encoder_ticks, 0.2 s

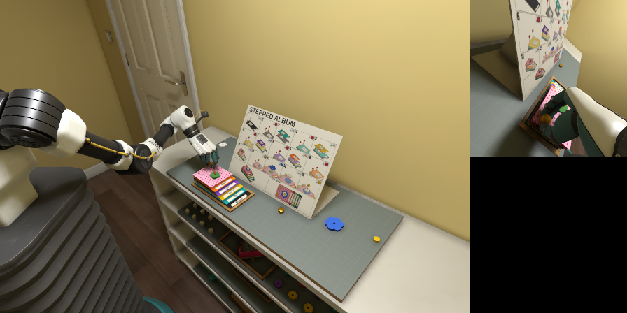R joints 35 9 54 -26 -106 115, 476 -410 884, 1 0 -100, -56 -83 -1, 12, tips 13 31 124, 25 59 125, 6 59 125, -10 42 56, -22 42 51. Torso joints 440. Base. Camera -468 -675 1558, 82 14 -56, 11 -99 -8
2448,2147,2659,1751,845,3353,12,13,31,124,25,59,125,6,59,125,-10,42,56,-22,42,51,440,0,0,2048

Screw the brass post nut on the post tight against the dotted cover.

2544,2155,2500,1816,805,3541,0,18,50,118,22,49,122,6,51,121,-11,43,56,-21,42,50,439,0,0,2048
